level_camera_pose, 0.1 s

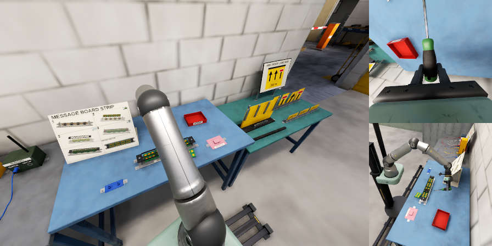R -150 562 748, 34 82 45, -91 41 -5, 33. Base. Camera 714, 0 66 75, 100 0 0
R463641437534582545409541495033 B500500500

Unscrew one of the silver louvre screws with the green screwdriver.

R463635436541567562409530528028
